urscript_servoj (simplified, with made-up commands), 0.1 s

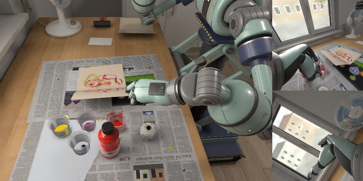R joints 50 12 -39 124 -8 -66 132, 572 21 1134, 54 82 17, 83 -55 5, 96, tips 15 -12 123, 21 106 124, 4 106 125, -13 107 122. L joints -5 59 39 111 92 -79 4, 444 451 925, 14 -43 -89, -97 14 -22, 5, tips 17 -33 107, 18 -61 108, 6 -43 75, -10 -40 66. Torso joints 258. Camera 506 858 1358, -8 -71 -70, -100 8 3
right: servoj([0.8770, 0.2146, -0.6847, 2.1710, -0.1313, -1.1495, 2.3091])
right: rq_move(0)
right: set_thumb([0.015, -0.012, 0.123])
right: set_index([0.021, 0.106, 0.124])
right: set_middle([0.004, 0.106, 0.125])
right: set_ring([-0.013, 0.107, 0.122])
left: servoj([-0.0843, 1.0324, 0.6815, 1.9320, 1.6102, -1.3724, 0.0741])
left: rq_move(243)
left: set_thumb([0.017, -0.033, 0.107])
left: set_index([0.018, -0.061, 0.108])
left: set_middle([0.006, -0.043, 0.075])
left: set_ring([-0.010, -0.040, 0.066])
set_torso([0.258])

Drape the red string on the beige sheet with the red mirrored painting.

left: servoj([-0.0436, 1.0982, 0.5563, 1.9118, 1.5903, -1.3410, -0.0210])
left: rq_move(244)
left: set_thumb([0.018, -0.033, 0.107])
left: set_index([0.018, -0.061, 0.107])
left: set_middle([0.006, -0.043, 0.074])
left: set_ring([-0.009, -0.040, 0.066])
